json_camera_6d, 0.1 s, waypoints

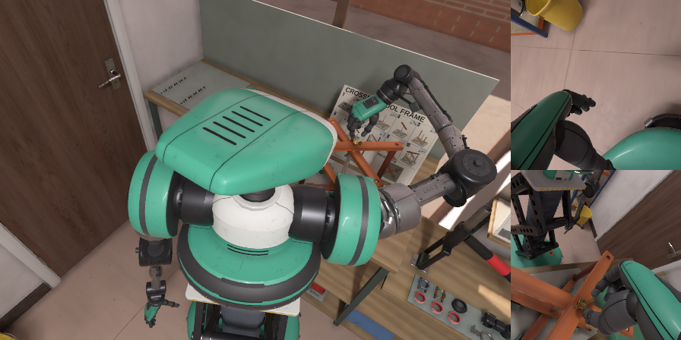R 341 -119 1008, 2 63 78, -98 16 -11, 11, tips 15 29 124, 15 64 126, 6 44 74, -9 41 66, -22 39 59. L -383 599 1289, 42 61 68, 87 -48 -11, 96, tips 15 12 123, 21 -106 124, 4 -106 125, -13 -107 122, -28 -104 102. Base. Camera 1829, 6 -66 -75
{"right": {"position": [0.341, -0.119, 1.008], "rotation": [0.193, 0.763, -0.617, -0.981, 0.164, -0.105], "gripper": 0.011, "thumb": [0.015, 0.029, 0.124], "index": [0.015, 0.064, 0.126], "middle": [0.006, 0.044, 0.074], "ring": [-0.009, 0.041, 0.066], "little": [-0.022, 0.039, 0.059]}, "left": {"position": [-0.383, 0.599, 1.289], "rotation": [-0.263, -0.631, 0.730, 0.869, -0.484, -0.106], "gripper": 0.096, "thumb": [0.015, 0.012, 0.123], "index": [0.021, -0.106, 0.124], "middle": [0.004, -0.106, 0.125], "ring": [-0.013, -0.107, 0.122], "little": [-0.028, -0.104, 0.102]}, "base": [0.000, 0.000, 0.000]}

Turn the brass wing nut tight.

{"right": {"position": [0.341, -0.116, 1.009], "rotation": [0.330, 0.730, -0.599, -0.944, 0.268, -0.194], "gripper": 0.010, "thumb": [0.015, 0.029, 0.124], "index": [0.015, 0.064, 0.125], "middle": [0.006, 0.044, 0.074], "ring": [-0.009, 0.041, 0.066], "little": [-0.021, 0.039, 0.058]}, "left": {"position": [-0.383, 0.599, 1.289], "rotation": [-0.260, -0.634, 0.729, 0.869, -0.482, -0.109], "gripper": 0.096, "thumb": [0.015, 0.012, 0.123], "index": [0.021, -0.106, 0.124], "middle": [0.004, -0.106, 0.125], "ring": [-0.013, -0.107, 0.122], "little": [-0.028, -0.104, 0.102]}, "base": [0.000, 0.000, 0.000]}
